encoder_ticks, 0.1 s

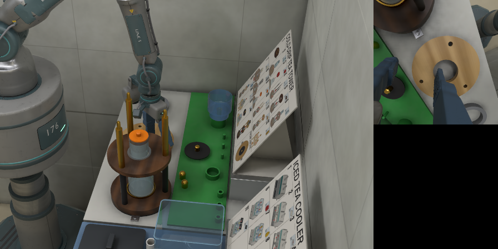R joints -20 45 124 -1 11 -43, 435 146 65, 0 0 -100, -90 44 0, 76. Torso joints 238. Base. Camera 1070 -1076 1213, -30 72 -63, 92 40 2
1821,2559,3455,2039,2176,1555,76,238,0,0,2048

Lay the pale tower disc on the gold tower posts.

1821,2567,3453,2038,2170,1555,76,238,0,0,2048
